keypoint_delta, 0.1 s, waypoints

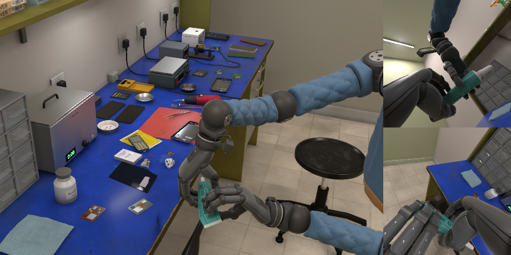R 57 699 910, 39 92 -2, -91 38 -14, 34, tips 17 20 123, 26 73 124, 6 69 124, -14 66 120. L 72 700 865, -93 33 -13, 33 94 5, 30, tips 17 -24 124, 26 -70 125, 6 -70 125, -15 -70 121. Camera 1616, 2 48 88, 100 -3 0

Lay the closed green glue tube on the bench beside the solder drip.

R500500502487506497513495501t501511498i499493499m500498500r500499500 L526491499500505503498496503t500500500i500500500m500501500r500501500
